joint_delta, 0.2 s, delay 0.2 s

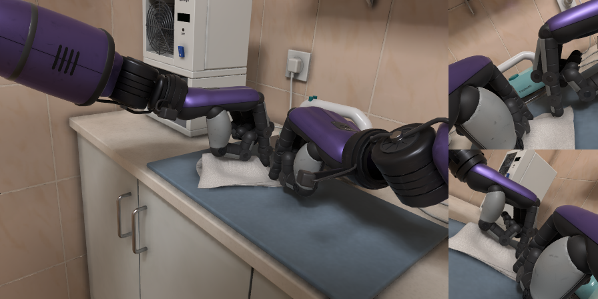R joints -59 125 39 112 -24 -29 137, 895 -334 875, 51 31 -80, 79 20 58, 0, tips 37 77 141, 30 84 218, 11 76 130, -17 70 116, -39 68 105. L joints 103 -7 -127 49 -149 -15 -85, 968 -302 874, 13 -52 -85, -52 69 -50, 0, tips 37 -77 140, 30 -85 218, 10 -76 130, -18 -70 115, -39 -68 104. Torso joints 340. Camera 169 -255 1204, 93 5 -37, 8 -99 7

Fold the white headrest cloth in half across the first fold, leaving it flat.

R500499500499500502500500t500500500i501493497m499500500r500501500l500500500 L500500499499500500500500t500500500i499497501m500500500r500500500l500500500
